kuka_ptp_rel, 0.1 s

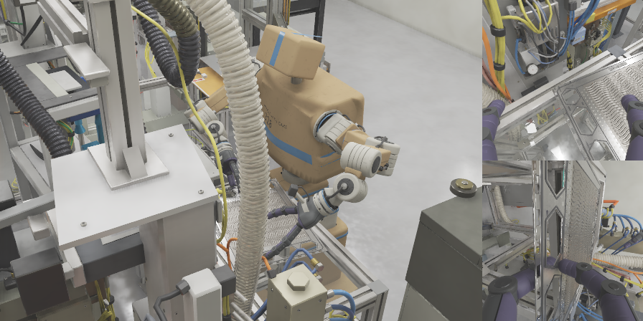R joints 73 -7 -59 85 -49 -18 70, 394 234 408, 12 91 -39, 5 39 92, 0, tips 0 -13 147, 0 3 144. L joints 150 65 -122 49 -81 41 140, 484 553 521, 65 -40 -64, -53 -85 0, 126, tips 0 75 146, 0 -74 147. Torso joints 321. Camera 1062 1417 1434, -41 -72 -56, -87 49 1

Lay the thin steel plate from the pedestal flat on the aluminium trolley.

R: GRIP(10.3)
R: SET_thumb({thumb_x 0.0, thumb_y -3.1, thumb_z -0.3})
R: SET_index({index_x 0.0, index_y 5.7, index_z 1.1})
L: PTP_REL {A1 0.31, A2 -0.44, A3 0.19, A4 1.95, A5 0.16, A6 -2.64, A7 -0.84}
